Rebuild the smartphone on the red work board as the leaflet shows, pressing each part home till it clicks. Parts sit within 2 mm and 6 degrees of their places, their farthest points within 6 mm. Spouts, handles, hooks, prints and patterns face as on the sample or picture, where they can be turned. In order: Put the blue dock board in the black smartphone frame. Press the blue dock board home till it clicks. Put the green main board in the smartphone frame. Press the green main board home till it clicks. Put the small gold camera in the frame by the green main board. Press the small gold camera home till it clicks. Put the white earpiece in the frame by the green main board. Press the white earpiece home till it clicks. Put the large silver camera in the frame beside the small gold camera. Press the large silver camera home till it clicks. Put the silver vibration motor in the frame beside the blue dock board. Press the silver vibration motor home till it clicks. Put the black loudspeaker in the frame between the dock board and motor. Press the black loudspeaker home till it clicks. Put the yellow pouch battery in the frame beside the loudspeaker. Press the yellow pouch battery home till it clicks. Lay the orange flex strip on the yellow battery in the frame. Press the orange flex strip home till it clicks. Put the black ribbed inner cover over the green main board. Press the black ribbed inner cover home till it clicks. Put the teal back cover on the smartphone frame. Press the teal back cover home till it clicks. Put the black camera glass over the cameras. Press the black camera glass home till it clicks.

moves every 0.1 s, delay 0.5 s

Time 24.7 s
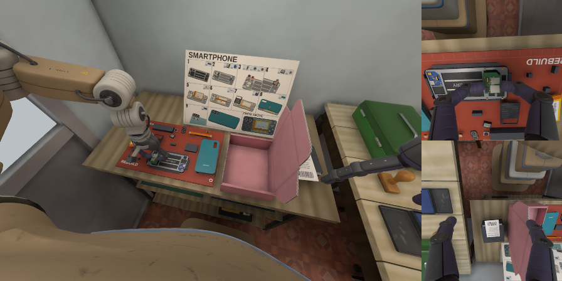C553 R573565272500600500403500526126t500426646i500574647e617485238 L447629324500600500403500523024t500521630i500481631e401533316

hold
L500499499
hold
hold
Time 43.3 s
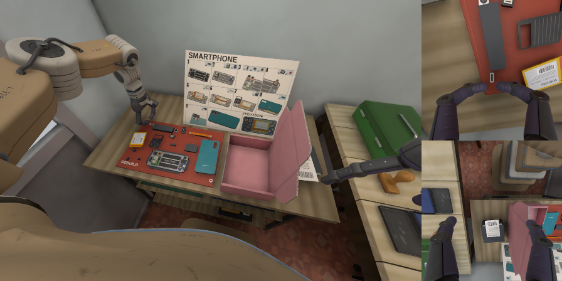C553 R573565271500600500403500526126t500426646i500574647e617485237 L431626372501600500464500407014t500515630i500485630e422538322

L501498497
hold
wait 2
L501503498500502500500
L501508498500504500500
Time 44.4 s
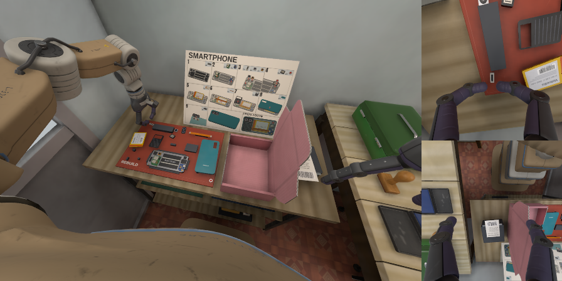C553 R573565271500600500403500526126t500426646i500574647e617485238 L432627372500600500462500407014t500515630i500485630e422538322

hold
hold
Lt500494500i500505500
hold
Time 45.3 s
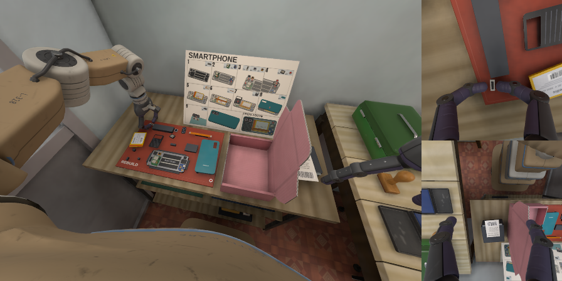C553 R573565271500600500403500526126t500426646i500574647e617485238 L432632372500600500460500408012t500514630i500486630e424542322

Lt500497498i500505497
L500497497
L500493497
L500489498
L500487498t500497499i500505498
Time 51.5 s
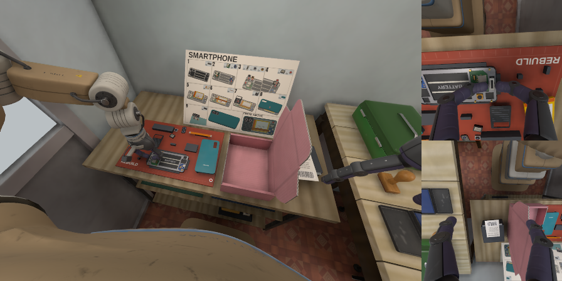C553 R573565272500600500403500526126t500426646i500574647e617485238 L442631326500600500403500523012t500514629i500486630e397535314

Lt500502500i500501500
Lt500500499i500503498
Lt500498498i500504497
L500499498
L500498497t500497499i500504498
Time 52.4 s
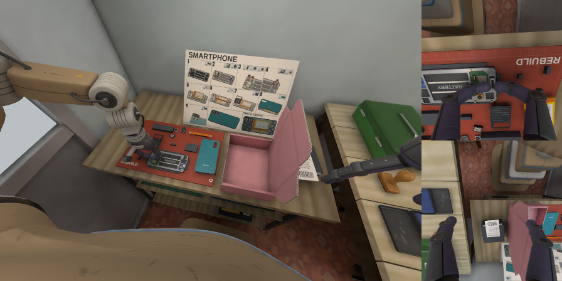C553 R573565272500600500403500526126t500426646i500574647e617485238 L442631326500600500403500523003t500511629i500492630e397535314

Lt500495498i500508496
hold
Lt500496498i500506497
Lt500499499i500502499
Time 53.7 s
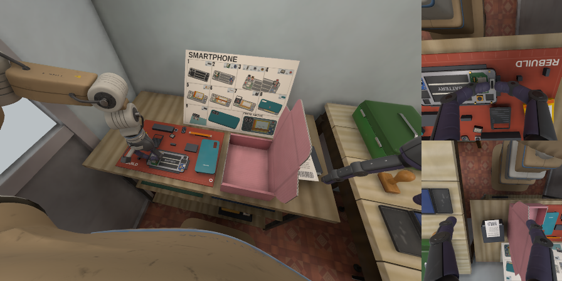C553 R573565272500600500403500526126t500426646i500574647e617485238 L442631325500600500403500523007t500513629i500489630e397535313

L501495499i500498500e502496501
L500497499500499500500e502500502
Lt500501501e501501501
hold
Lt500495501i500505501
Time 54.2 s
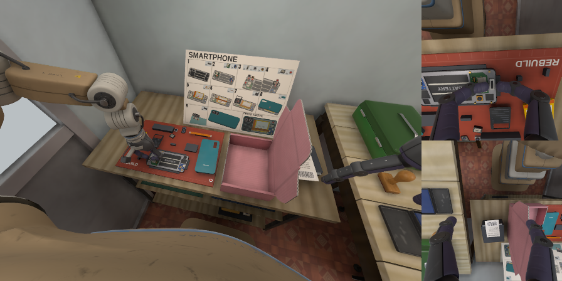C553 R573564272500600500403500526126t500426646i500574647e617485238 L442630325500600500403500523011t500515629i500488630e397534313

Lt500495500
Lt500495500i500505500
Lt500496500i500506500
Li500506499
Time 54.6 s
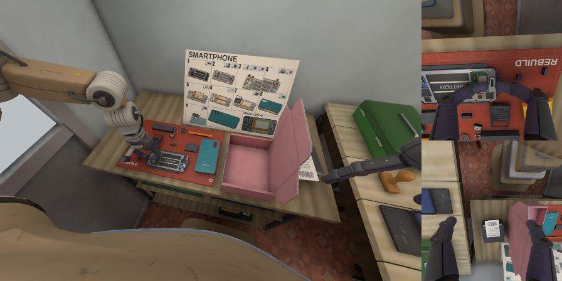C553 R573564271500600500403500526126t500426646i500574647e617485237 L442629325500600500403500523012t500514629i500486630e397533313

Lt500496500
Lt500500499
L500501499t500498499i500504498
L500504499t500498498
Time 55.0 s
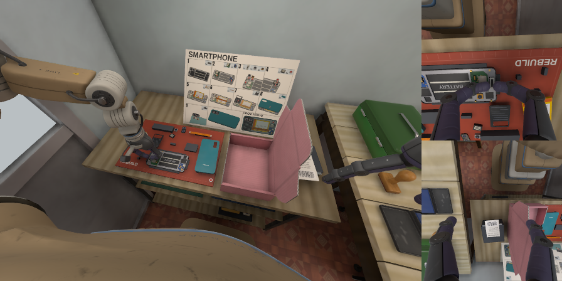C553 R573564271500600500403500526126t500426646i500574647e617485237 L442629325500600500403500523003t500510630i500490631e397533313

L499507499
L499509499t500495497i500508495
L499511499t500492496i500513493
L499513499t500491496i500515492
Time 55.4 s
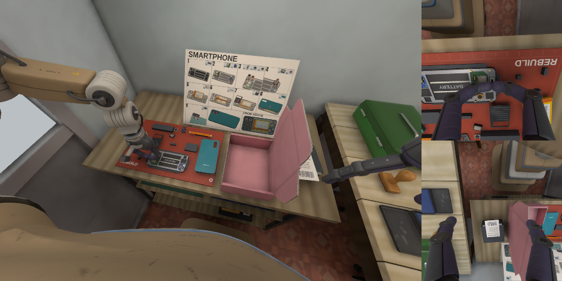C553 R573564271500600500403500526126t500426646i500574647e617485237 L442629325500600500403500523000t500508630i500494631e397533313

L499513499i500515494
hold
Li500514495
hold
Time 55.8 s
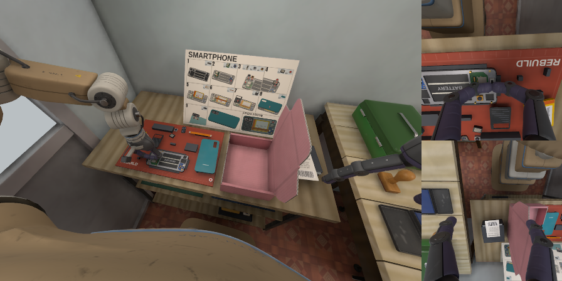C553 R573564272500600500403500526126t500426646i500574647e617485238 L442631326500600500403500523000t500507627i500494628e397534314

L499511499
L499506499t500496500i500508498
L499500499t500505503i500497502
L499493499t500511504i500489503
L499487499500499500500t500512504i500487503
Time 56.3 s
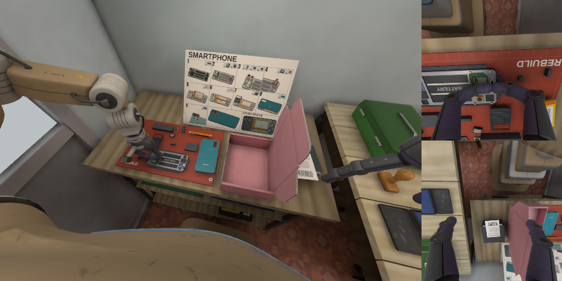C553 R574564272500600500403500526126t500426646i500574647e616485239 L442631326500600500403500523000t500507626i500494627e397534315

L502485503500495500500t500507501i500490502
L506488509500488500500t500502500
L512493520499476501500
L517497531498465501500
L521499537498458502500
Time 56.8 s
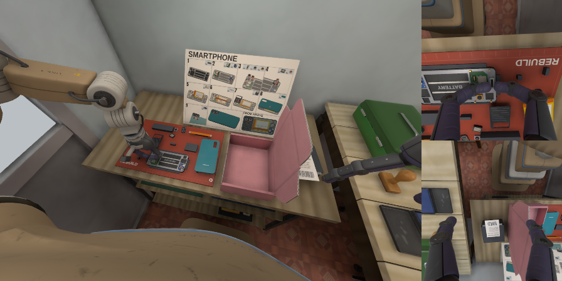C553 R574564272500600500403500526126t500426646i500574647e617485237 L442629325500600500403500523009t500514629i500489629e397533313

L521499538498456502500e540499516
L522498539499454502500e545497515
L522497541499453503500e550503511
L520499537499457504500e553509507
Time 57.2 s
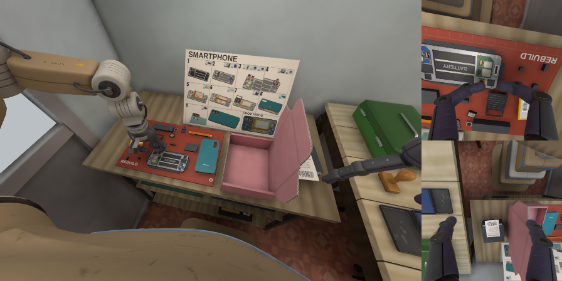C553 R573564272500600500403500526126t500426646i500574647e617485238 L446625332500600499400500496020t500518630i500482630e400531315

Re499501501 L518499533500461504500e556508504
L513496525501471502500
L508497516501482501500
L502500506501492501500
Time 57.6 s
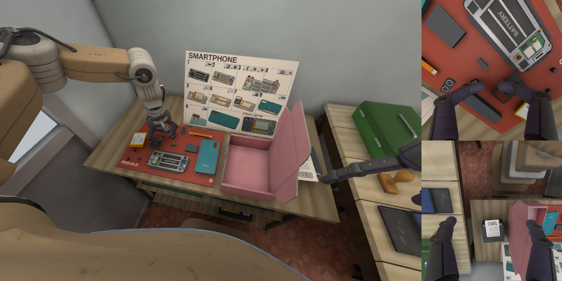C553 R573565272500600500403500526126t500426646i500574647e617486238 L455627349498600494424495435020t500518630i500482630e417533321

hold
hold
L499499499500500500500
hold
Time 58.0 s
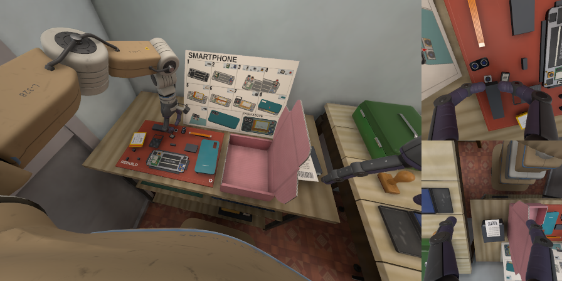C553 R573565271500600500403500526126t500426646i500574647e616485237 L462626361498600491465491407020t500518630i500482630e438535323

hold
L498503497
L498507498500499500500
L498510498
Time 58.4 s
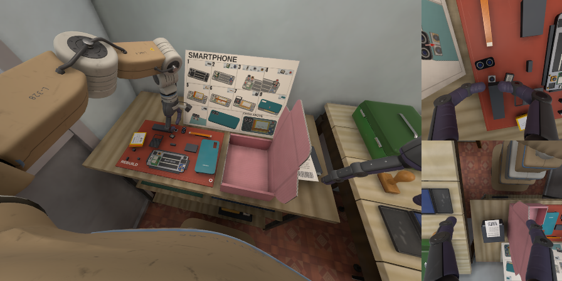C553 R573565271500600500403500526126t500426646i500574647e617485237 L462626363497600492470491405020t500518630i500482630e442536322

L499512497
L500509498
L500506498
hold
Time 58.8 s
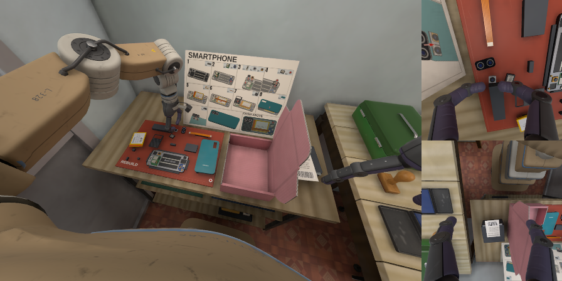C553 R573565271500600500403500526126t500426646i500574647e617485237 L462627363497600491470491405020t500518630i500482630e443537322

hold
hold
Lt500494500i500504500
hold
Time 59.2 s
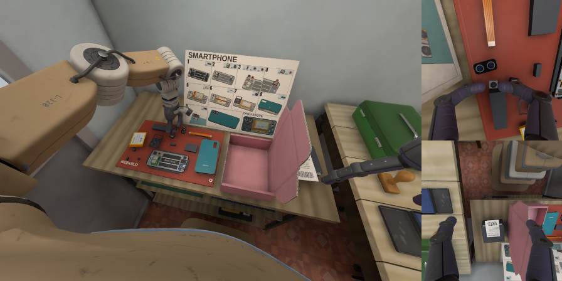C553 R573565271500600500403500526126t500426646i500574647e617485237 L463632363497600491470491405020t500518630i500482630e445541322

Lt500495500
Lt500502500i500504500
Li500504500
Lt500502500i500500501
Lt500497499i500502499
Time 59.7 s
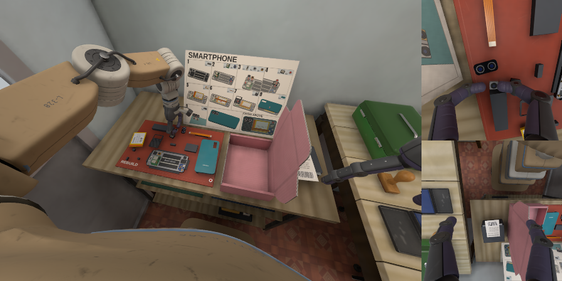C553 R573565271500600500403500526126t500426646i500574647e617485237 L463632363497600491470491405016t500515630i500483630e445541322

L499499497t500495498i500504498
L499497497
L499492498t500497499
L499488498t500496499i500505498
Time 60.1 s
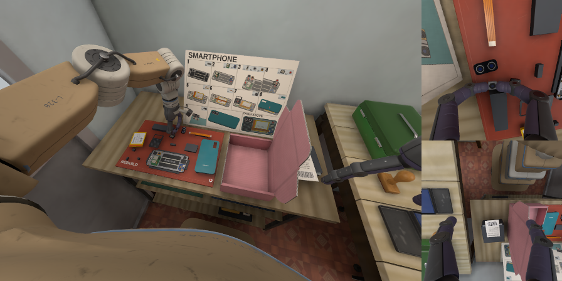C553 R573565271500600500403500526126t500426646i500574647e617485237 L462632363497600491470491405011t500515630i500488630e445541322

L499485497t500496498i500506497
L497487493500499500500t500495498i500507497
L494490489501499500500
L489493480502499499500e460488503
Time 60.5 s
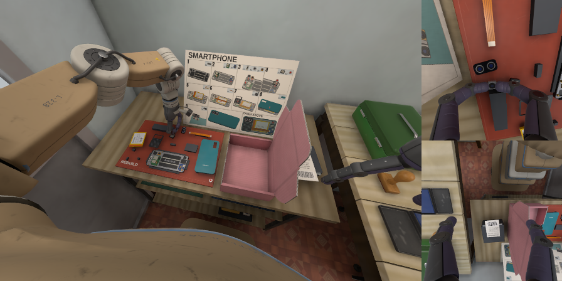C553 R573565271500600500403500526126t500426646i500574647e617485237 L462632363497600491470491405010t500514630i500488630e445541322

L483496469502498499500t500494497i500508496e449487498
L480498462502498499500e449492493
L479498459503498499500e451497490
L479499458502498499500e456501488
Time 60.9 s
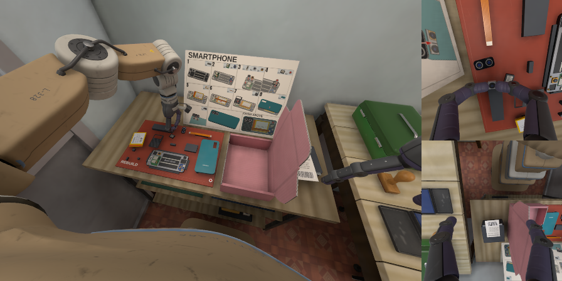C553 R573565271500600500403500526126t500426646i500574647e617485237 L462627362497600492471491405009t500513630i500488630e441537322

Re499500503 L479498459502498498500e460501486
L482499465501499499500e470501488
L488499475501499499500
L493501485
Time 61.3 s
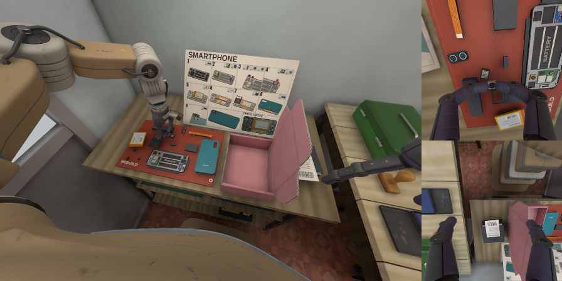C553 R573564271500600500403500526126t500426646i500574647e617485237 L455625349498600496474496404009t500513631i500488630e421532322

hold
hold
L500498498
L500498498
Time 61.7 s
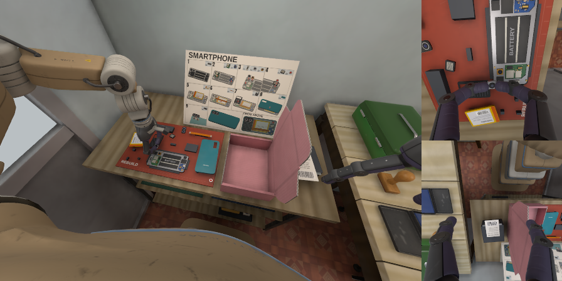C553 R573565272500600500403500526126t500426646i500574647e617485238 L446625334500600500476500403009t500513631i500488630e403532317

hold
L500502499
L500507498
L499509497
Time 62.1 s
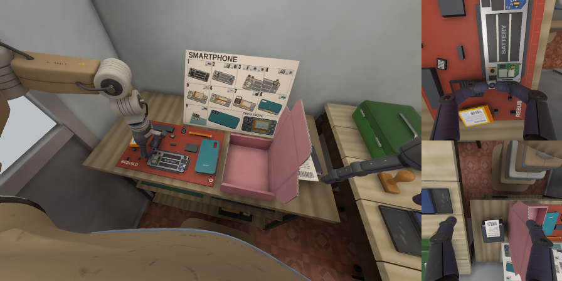C553 R573565272500600500403500526126t500426646i500574647e617485238 L445625332500600500477500403009t500513631i500488630e400533315

L499509497
L500506499
hold
hold
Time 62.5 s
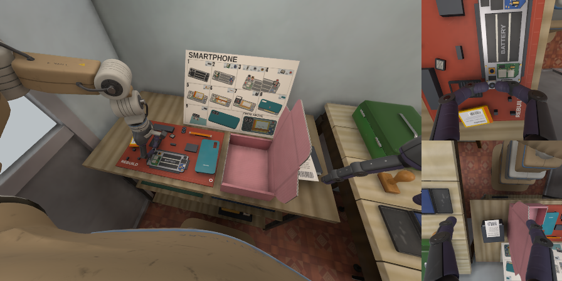C553 R573565272500600500403500526126t500426646i500574647e617485238 L445626332500600500477500403009t500513631i500488630e400533315

hold
Lt500497498i500504498
Lt500501500i500501500
Lt500502500i500498500
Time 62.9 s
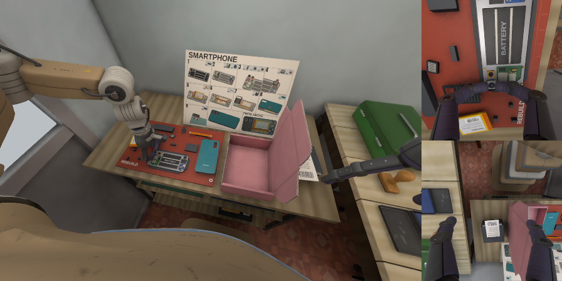C553 R573565271500600500403500526126t500426646i500574647e617485238 L445630331500600500477500403009t500513630i500487631e400535315

Lt500504500i500496500
hold
hold
hold
hold
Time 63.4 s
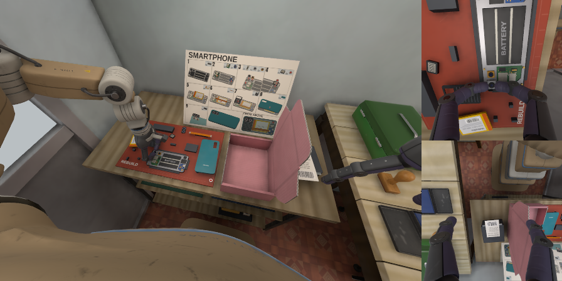C553 R573565271500600500403500526126t500426646i500574647e617485238 L445630331500600500477500403009t500513630i500487631e400535315

L500498499i500499500
L500496499
L500495499
hold
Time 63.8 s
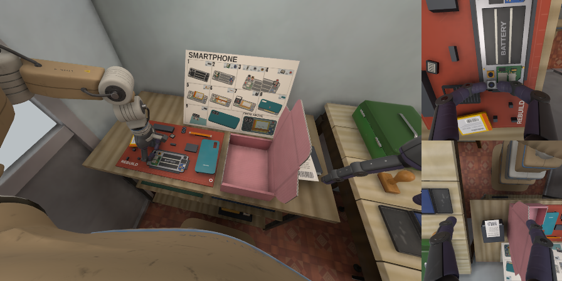C553 R573565272500600500403500526126t500426646i500574647e617485238 L445630331500600500477500403017t500517630i500484630e400535315

hold
Li500501500
hold
Lt500495500i500505500
hold
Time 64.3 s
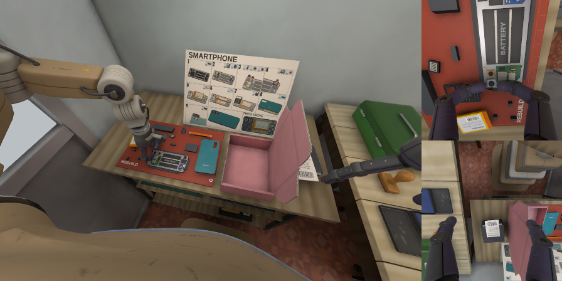C553 R573565272500600500403500526126t500426646i500574647e617485238 L445629331500600500477500403018t500517630i500483631e400535315

Li500505500
Lt500497500i500505500
Lt500497500i500505500
Lt500496500i500505500
Lt500496500i500505500
Lt500496500i500504500
Lt500500499i500502499
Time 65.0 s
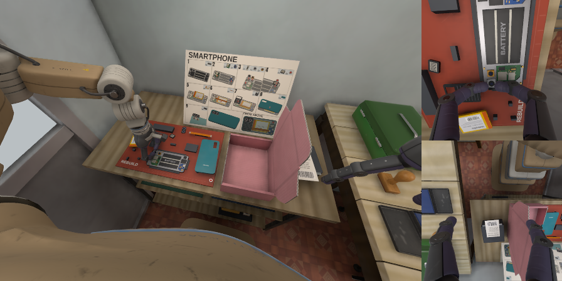C553 R573565272500600500403500526126t500426646i500574647e617485238 L445629331500600500477500403008t500512630i500488631e400535315

L499499500t500498498i500504498
L499501500
L499503500
L500505499
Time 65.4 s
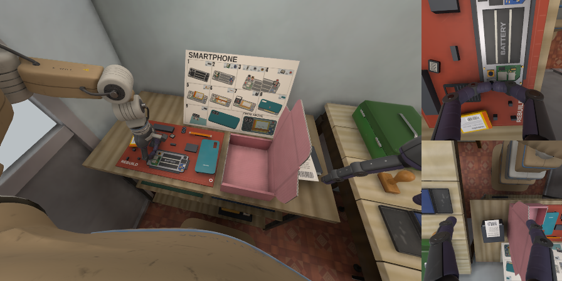C553 R573565272500600500403500526126t500426646i500574647e617485238 L445629331500600500477500403000t500508630i500493631e400535315

L500508499t500496498i500505497
L500511498t500493497i500511495
L500512499t500490495i500515492
L500513499t500491497i500514494
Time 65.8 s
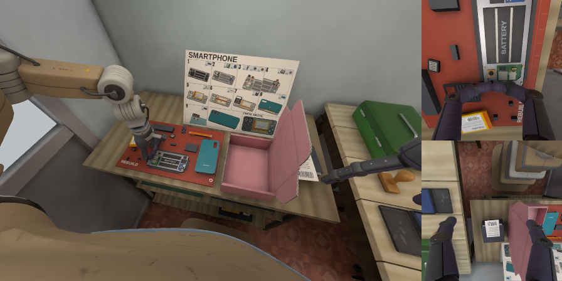C553 R573565272500600500403500526126t500426646i500574647e617485238 L445630332500600500477500403000t500508630i500495630e400535315

hold
Li500513495
L500512499500500501500
hold
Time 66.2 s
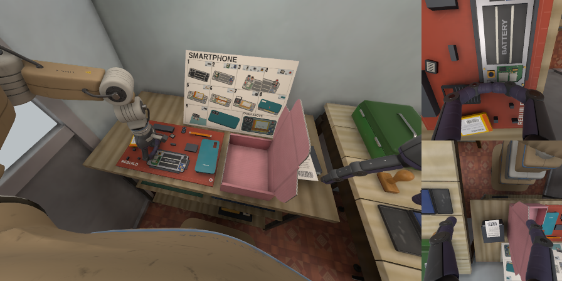C553 R573565272500600500403500526126t500426646i500574647e617486239 L445631332500600500477500403000t500507627i500495627e400536316

hold
L500506499t500492499i500511497
L500500499t500493500i500510498
L500494500t500494499
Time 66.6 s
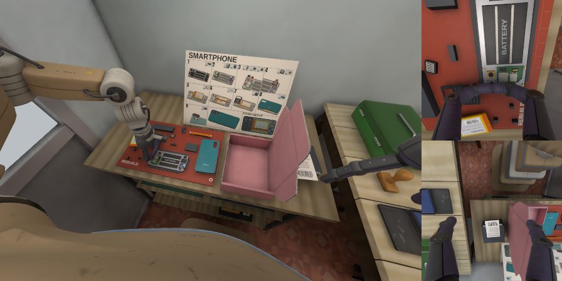C553 R574565272500600500403500526126t500426646i500574647e617486239 L445631333500600500476500403000t500507626i500495626e400537316

L501488499500501500500i500509497
L503487497500504500500t500494497
L506489495500509500500t500495497i500508495
L512493493500517500500e510494505
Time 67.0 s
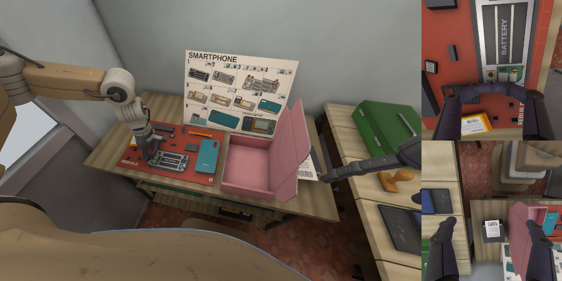C553 R574565272500600500403500526126t500426646i500574647e617486239 L445631332500600500476500403000t500507627i500496627e401536316

L510497494500514500500t500495497i500508495e509496504
Le505498503
Li500507496
hold
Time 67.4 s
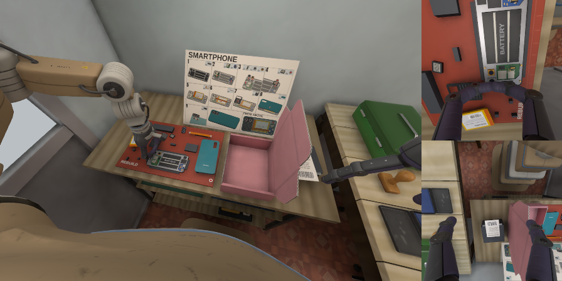C553 R573565272500600500403500526126t500426646i500574647e617485238 L446627331500600500472500404000t500507629i500496630e400534315

Lt500496501i500505501
Lt500497503
Li500505501
Lt500497503i500505501
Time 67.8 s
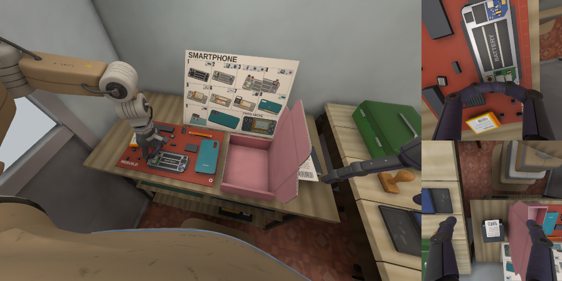C553 R573565272500600500403500526126t500426646i500574647e617485238 L448626330500600500458500409000t500507629i500496630e403533317

Li500505501
Lt500498503i500505501
Lt500497502i500505501
Lt500496501i500505501
Lt500495499i500504501
Lt500496499i500502501
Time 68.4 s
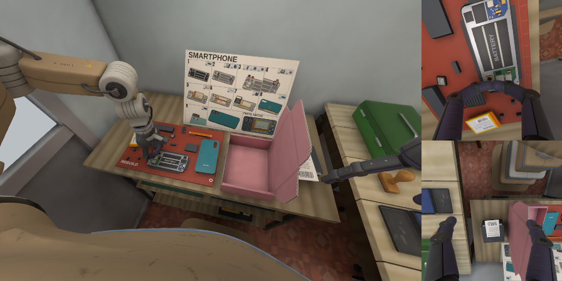C553 R573565272500600500403500526126t500426646i500574647e617485238 L448626330500600500459500409000t500507635i500495636e403533317

Lt500497501i500502502
Lt500499503i500501502
Li500501502
Lt500501503i500500502
L500498499t500503503i500499502
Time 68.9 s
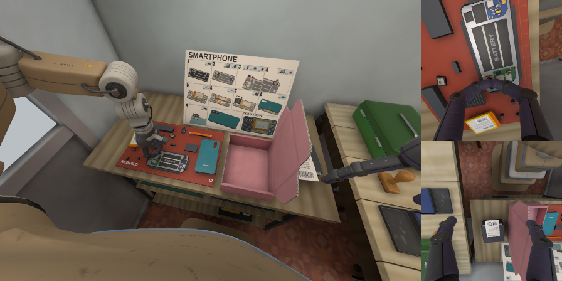C553 R573565271500600500403500526126t500426646i500574647e617485238 L448626330500600500459500409000t500506639i500494641e403533317

L500497499t500504503i500498502
L502495498500503500500i500498503
L505494496500507500500i500498502
L510495494500514500500
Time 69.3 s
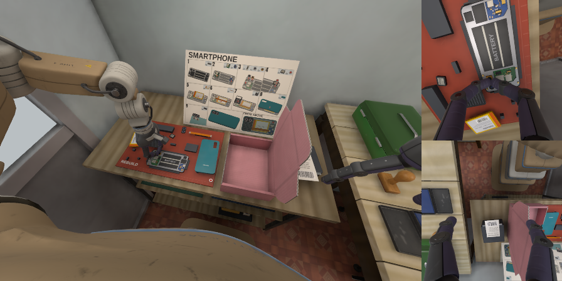C553 R573565271500600500403500526126t500426646i500574647e617485238 L448626330500600500459500409000t500506643i500492644e403533317

L516496491500522500500i500500499
L523497488500532500500i500501499
L528498485500539500500
L533499483500546500500e533495510
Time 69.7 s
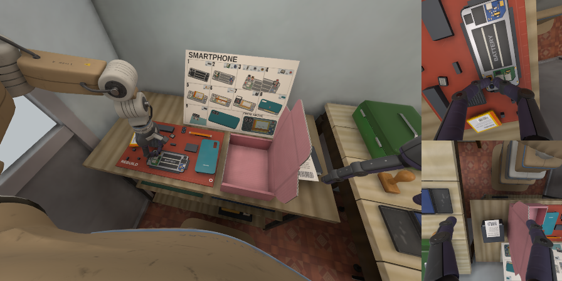C553 R573565272500600500403500526126t500426646i500574647e617485238 L449625330500600500456500410004t500510646i500490647e403532317

L535499482500549500500
L536499481500552500500
L536498481500551500500
L537498480500552500500
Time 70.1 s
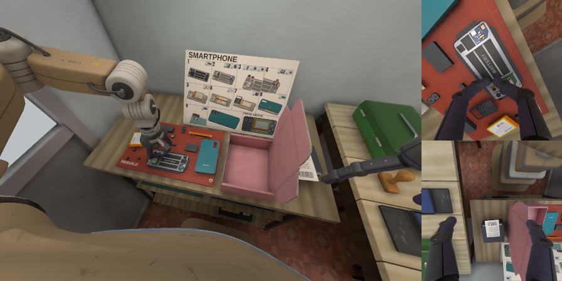C553 R573565272500600500403500526126t500426646i500574647e617485238 L457624326500600500425500433004t500510646i500490647e408531319

L537498481500552500500e543494500
L536499481500551500500
L536498481500552500500
L535498481500551499500
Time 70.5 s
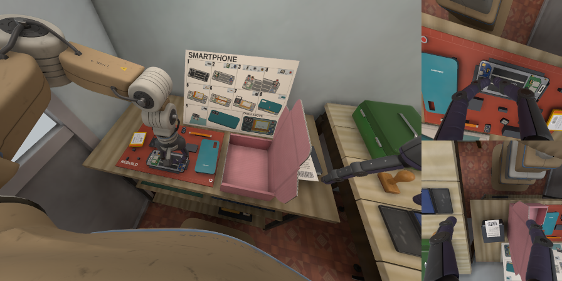C553 R573565271500600500403500526126t500426646i500574647e617485238 L472624318500600500400500501004t500510646i500490647e423530322

L533498483500548499500
L527498486500540500500
L522498488500533500500e527493490
L515498491500523499500e517493493
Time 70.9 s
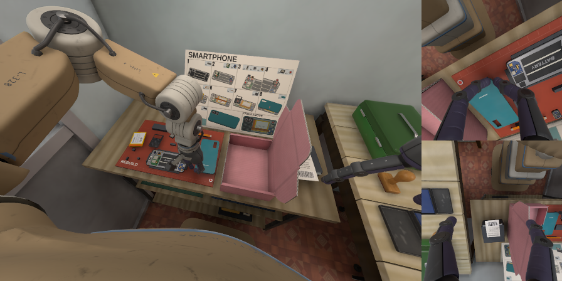C553 R573565271500600500403500526126t500426646i500574647e617485238 L487624310499600500428499570004t500510646i500490647e441528322

L508498494500515499500e510498495
L503498497500508499500
hold
hold
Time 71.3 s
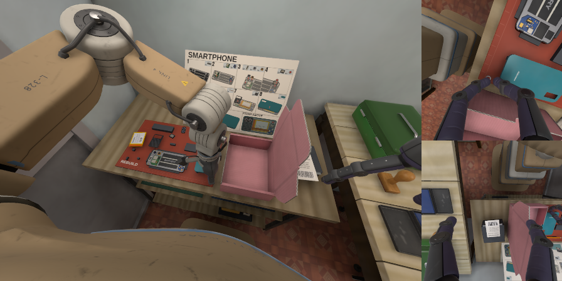C553 R573565271500600500403500526126t500426646i500574647e616485238 L501623303499600500486500599004t500510646i500490647e456526319

L499499499
hold
hold
hold
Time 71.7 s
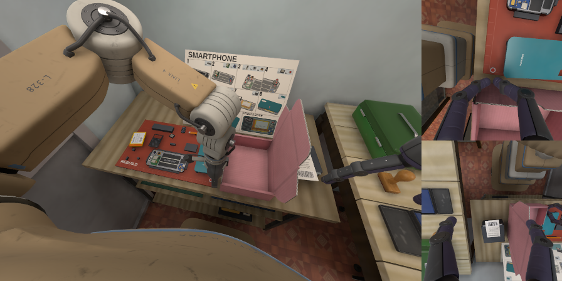C553 R573564272500600500403500526126t500426646i500574647e616485238 L504623302500600500506500600004t500510646i500490647e461524317

L498499500
hold
L498499500
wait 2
L498505498
L498510498
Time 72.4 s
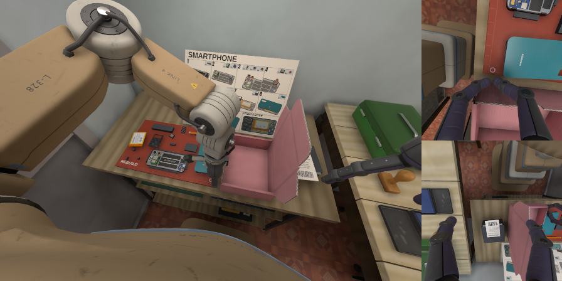C553 R573564272500600500403500526126t500426646i500574647e616485238 L504623302500600500505500600004t500510646i500490647e461524317

L498511498
L498508499
hold
L496500499
L492500500
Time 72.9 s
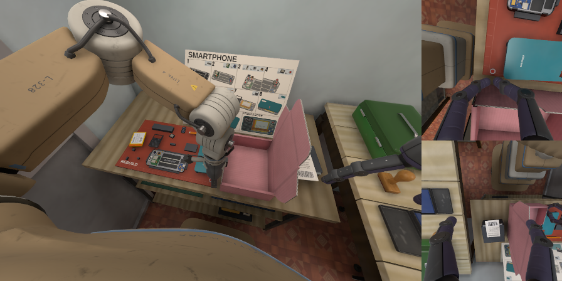C553 R573564272500600500403500526126t500426646i500574647e616485238 L504625301500600500505500600004t500510646i500490647e461525317

L488500500
L486500500i500499500
L486500500500500501500
L486500501i500498500
